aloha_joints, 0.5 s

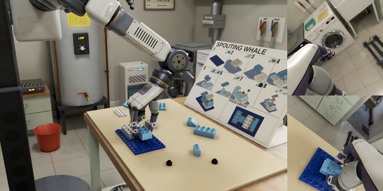R joints 57 90 -93 83 -90 91 -7, 237 -638 53, 0 1 -100, -100 0 0, 15, tips 15 26 124, 15 66 126, 7 45 62, -10 43 56, -22 41 51. L joints 82 53 -52 109 66 -97 46, 561 255 400, 0 0 -100, -100 0 0, 96, tips 15 12 123, 21 -106 124, 4 -106 125, -13 -107 122, -28 -104 102. Torso joints 785. Base. Camera -79 -1262 390, 43 85 -31, 89 -45 0
[1.431, 0.920, -0.911, 1.901, 1.145, -1.700, 0.801, 1.00, 0.015, 0.012, 0.123, 0.021, -0.106, 0.124, 0.004, -0.106, 0.125, -0.013, -0.107, 0.122, -0.028, -0.104, 0.102, 0.989, 1.572, -1.616, 1.446, -1.565, 1.587, -0.125, 0.16, 0.015, 0.026, 0.124, 0.015, 0.066, 0.126, 0.007, 0.045, 0.062, -0.010, 0.043, 0.056, -0.022, 0.041, 0.051, 0.785, 0.000, 0.000, 0.000]

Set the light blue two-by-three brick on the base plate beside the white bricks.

[1.431, 0.920, -0.911, 1.901, 1.145, -1.700, 0.801, 1.00, 0.015, 0.012, 0.123, 0.021, -0.106, 0.124, 0.004, -0.106, 0.125, -0.013, -0.107, 0.122, -0.028, -0.104, 0.102, 0.974, 1.555, -1.625, 1.426, -1.559, 1.565, -0.122, 0.00, 0.016, 0.046, 0.119, 0.018, 0.046, 0.120, 0.007, 0.045, 0.062, -0.010, 0.043, 0.056, -0.021, 0.041, 0.051, 0.785, 0.000, 0.000, 0.000]
